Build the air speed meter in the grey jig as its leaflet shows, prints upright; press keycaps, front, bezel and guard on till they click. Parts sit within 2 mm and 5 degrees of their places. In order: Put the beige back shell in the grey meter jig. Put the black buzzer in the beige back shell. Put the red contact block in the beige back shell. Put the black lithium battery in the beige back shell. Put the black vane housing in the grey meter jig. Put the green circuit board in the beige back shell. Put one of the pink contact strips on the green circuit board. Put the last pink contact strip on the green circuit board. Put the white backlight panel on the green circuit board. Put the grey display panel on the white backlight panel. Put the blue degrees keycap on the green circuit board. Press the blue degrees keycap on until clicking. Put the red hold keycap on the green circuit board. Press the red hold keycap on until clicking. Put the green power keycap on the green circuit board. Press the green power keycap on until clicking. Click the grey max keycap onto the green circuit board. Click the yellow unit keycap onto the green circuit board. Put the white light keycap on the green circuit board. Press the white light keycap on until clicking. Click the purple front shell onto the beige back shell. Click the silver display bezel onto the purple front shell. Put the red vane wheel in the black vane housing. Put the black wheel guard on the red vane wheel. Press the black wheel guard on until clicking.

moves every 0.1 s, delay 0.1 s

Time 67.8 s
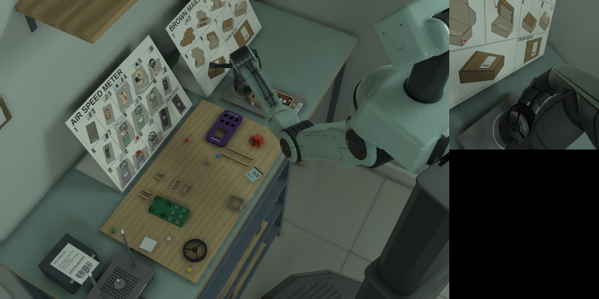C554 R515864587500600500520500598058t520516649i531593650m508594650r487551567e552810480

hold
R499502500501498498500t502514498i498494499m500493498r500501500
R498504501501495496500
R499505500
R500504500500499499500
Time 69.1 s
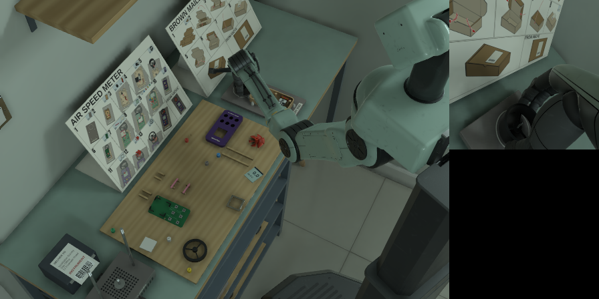C554 R514867588504600500515499599058t521516649i530593650m508593649r487552567e552809480

R499501500
R499501499
hold
hold
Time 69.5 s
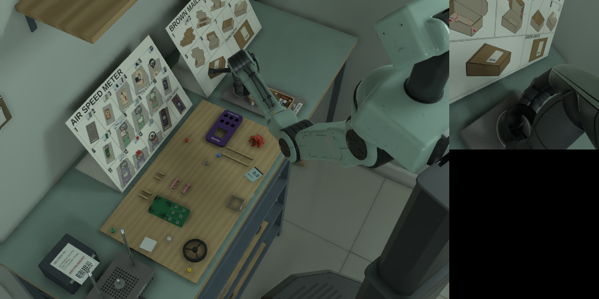C554 R514867588504600500515499599058t520516648i530593650m508593649r487552567e551809480

R501502500
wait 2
R503500500502498511500
R505499499504496519500
R505499499504497514500
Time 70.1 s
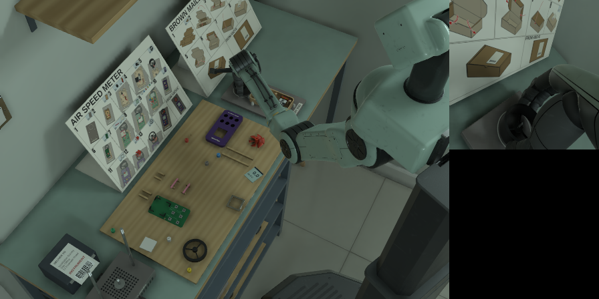C554 R514867588497600501514499599058t520516648i530593650m508593649r487552567e554811479

R502501500t499513499
hold
R498502502
R499501500
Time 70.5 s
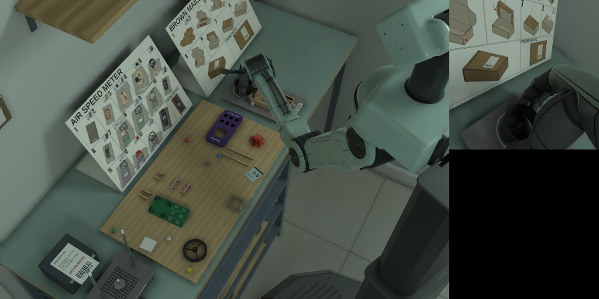C554 R515868587485599505512497599058t519516648i530593650m508593649r487552567e558815475

R500499498500500501500
hold
R501500499
R502501501
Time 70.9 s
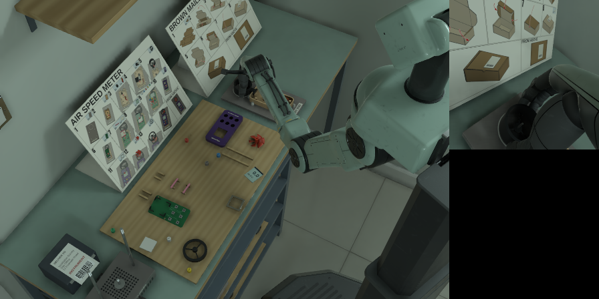C554 R515868587485599505512497599058t519516648i530593650m508593649r487552567e559815475

hold
R500500501
R499500500
hold
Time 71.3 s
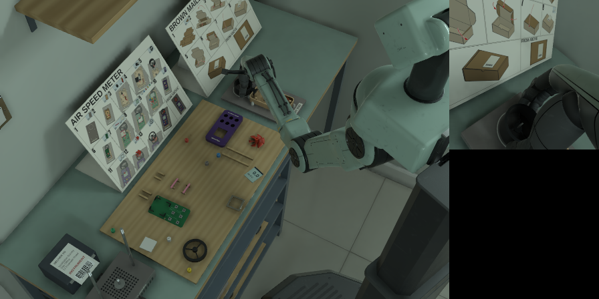C554 R515868588485599504512497599058t519516648i530593650m508593649r487552567e559815475

hold
hold
R500501500500500498500
R499503500499500496500
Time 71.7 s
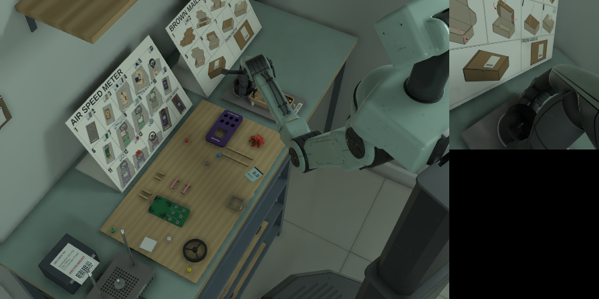C554 R515868588485599505512497599058t519516648i530593650m508593649r487552567e559815475

hold
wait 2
Rt500507500i500497500m500497500
Rt499500500i500499500m500499500
Rt500499500i500501500m500501500
